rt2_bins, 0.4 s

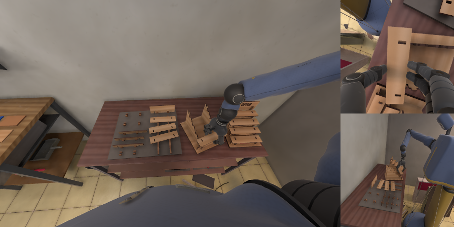R 463 -300 114, 2 0 -100, 94 35 2, 47, tips 0 -36 176, 15 34 178, -15 34 178. Camera 132 -13 794, 62 -3 -78, -5 -100 -1

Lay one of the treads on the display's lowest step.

0 127 127 101 128 127 125 200 128 128 128 128 128 128 128 128 128
